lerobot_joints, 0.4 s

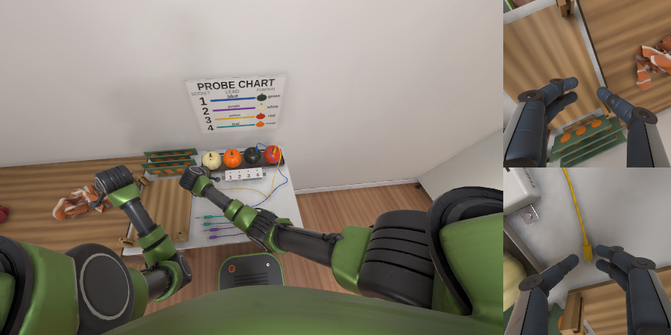R joints -49 27 68 143 75 68, 516 187 904, 3 3 -100, -97 26 -2, 22, tips 0 -20 146, 12 19 146, -12 19 147. L joints 28 2 125 150 84 25, 419 493 1043, 0 20 -98, 45 88 18, 26, tips 0 22 145, 12 -21 147, -12 -21 147. Torso joints 709. Base. Camera 103 -4 1701, 54 -5 -84, -10 -100 0
{"right_j1.pos": -49.3, "right_j2.pos": 27.3, "right_j3.pos": 67.5, "right_j4.pos": 143.1, "right_j5.pos": 75.3, "right_j6.pos": 68.3, "right_grip.pos": 18, "right_thumb_x.pos": 0.0, "right_thumb_y.pos": -20.2, "right_thumb_z.pos": 145.5, "right_index_x.pos": 11.5, "right_index_y.pos": 19.2, "right_index_z.pos": 146.5, "right_middle_x.pos": -11.5, "right_middle_y.pos": 19.2, "right_middle_z.pos": 146.8, "left_j1.pos": 28.2, "left_j2.pos": 1.7, "left_j3.pos": 124.8, "left_j4.pos": 150.0, "left_j5.pos": 84.3, "left_j6.pos": 24.6, "left_grip.pos": 20, "left_thumb_x.pos": 0.0, "left_thumb_y.pos": 22.1, "left_thumb_z.pos": 145.3, "left_index_x.pos": 11.5, "left_index_y.pos": -20.6, "left_index_z.pos": 146.8, "left_middle_x.pos": -11.5, "left_middle_y.pos": -20.6, "left_middle_z.pos": 146.8, "t1.pos": 709.2, "forward.pos": 0.0, "left.pos": 0.0, "turn_left.pos": 0.0}

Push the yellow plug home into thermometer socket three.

{"right_j1.pos": -49.1, "right_j2.pos": 27.3, "right_j3.pos": 63.3, "right_j4.pos": 142.9, "right_j5.pos": 70.3, "right_j6.pos": 68.5, "right_grip.pos": 11, "right_thumb_x.pos": 0.0, "right_thumb_y.pos": -15.7, "right_thumb_z.pos": 145.5, "right_index_x.pos": 11.5, "right_index_y.pos": 14.7, "right_index_z.pos": 146.4, "right_middle_x.pos": -11.5, "right_middle_y.pos": 14.2, "right_middle_z.pos": 146.8, "left_j1.pos": 28.2, "left_j2.pos": 1.7, "left_j3.pos": 124.8, "left_j4.pos": 150.0, "left_j5.pos": 84.3, "left_j6.pos": 24.6, "left_grip.pos": 20, "left_thumb_x.pos": 0.0, "left_thumb_y.pos": 21.6, "left_thumb_z.pos": 146.1, "left_index_x.pos": 11.5, "left_index_y.pos": -20.9, "left_index_z.pos": 146.9, "left_middle_x.pos": -11.5, "left_middle_y.pos": -20.9, "left_middle_z.pos": 146.9, "t1.pos": 709.2, "forward.pos": 0.0, "left.pos": 0.0, "turn_left.pos": 0.0}
